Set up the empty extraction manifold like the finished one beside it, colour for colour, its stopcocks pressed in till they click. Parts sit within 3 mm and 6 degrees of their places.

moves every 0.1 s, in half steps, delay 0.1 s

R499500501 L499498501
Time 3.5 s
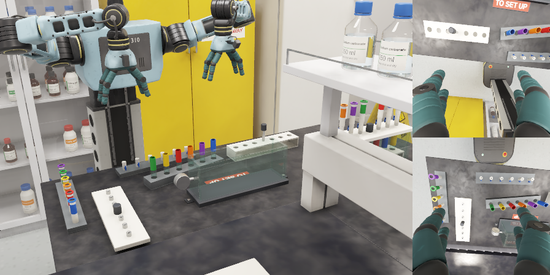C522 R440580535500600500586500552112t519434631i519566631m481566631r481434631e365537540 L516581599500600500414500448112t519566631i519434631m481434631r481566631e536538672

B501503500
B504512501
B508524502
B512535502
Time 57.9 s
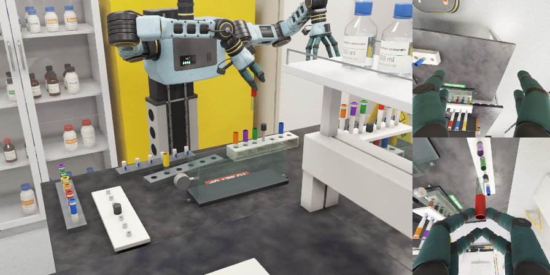C522 R547585585554583515477497597012t518485631i519513630m481507628r481494628e443535554 L618579656514597478584500554112t519566631i519434631m481434631r481566631e585567728

R573614548500506497500
R545634529500504497500
R523626517e553546508
R508602509
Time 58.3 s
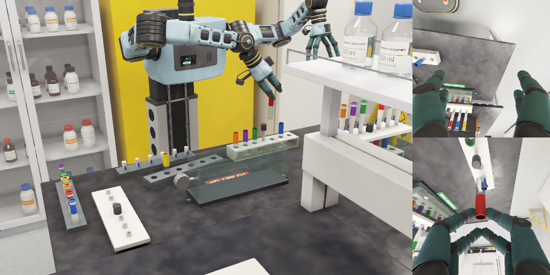C522 R561600594555582514480497598012t518485631i519513630m481507628r481494628e461539558 L618580656514597478584500554112t519566631i519434631m481434631r481566631e585567728

R501570504
hold
hold
hold
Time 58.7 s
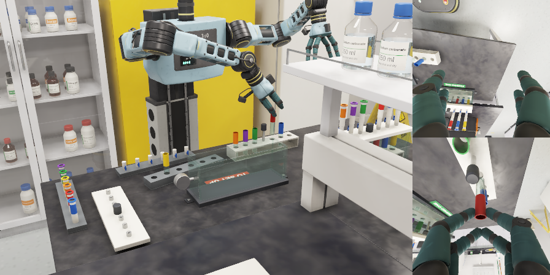C522 R563614595556582514480497598012t518485631i519513630m481507628r481494628e465544559 L618579656514597478584500554112t519566631i519434631m481434631r481566631e585567728

hold
hold
R496500501
R496504501
R496508501497502500500
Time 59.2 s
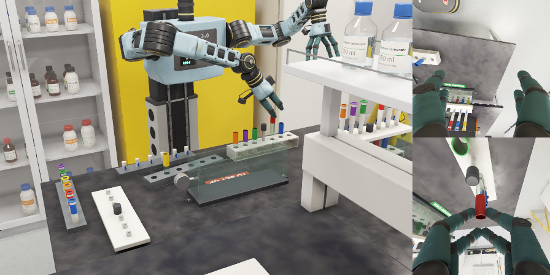C522 R563615595556582514480497598012t518485631i519513630m481507628r481494628e466544559 L618579656514597478584500554112t519566631i519434631m481434631r481566631e585567728

R496512501496502498500
R497514500
R497514500497500500500
R497514500
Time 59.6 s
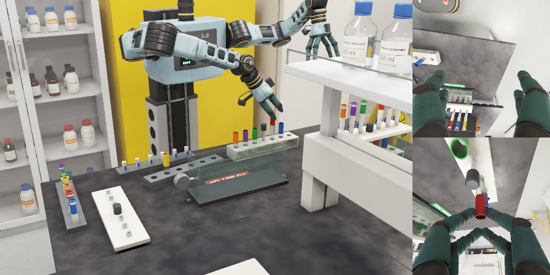C522 R563617595557582512481499598012t518485631i519513630m481507628r481494628e466544559 L618579656514597478584500554112t519566631i519434631m481434631r481566631e585567728

R496514501
R496514501
R497514500
R497514500
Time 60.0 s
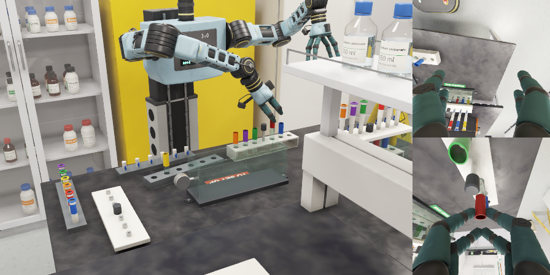C522 R562619595556582512481499598012t518485631i519513630m481507628r481494628e467545559 L618579656514597478584500554112t519566631i519434631m481434631r481566631e585567728

R497514500
R497514500
R497514500
R497514500
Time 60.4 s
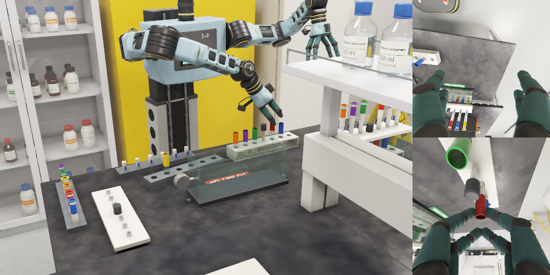C522 R562622595556582512481499598012t518485631i519513630m481507628r481494628e467547559 L618579656514597478584500554112t519566631i519434631m481434631r481566631e585567728

R497514503
R497514503
R497514503
R497514500e506502503
